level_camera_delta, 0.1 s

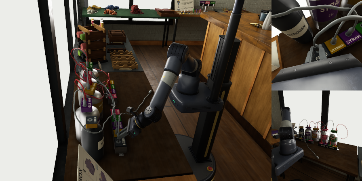R -35 800 928, -71 70 6, 8 0 100, 16. Base. Camera 891, 3 49 87, 100 -6 0

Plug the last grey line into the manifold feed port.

R501509500500500500484 B500500500
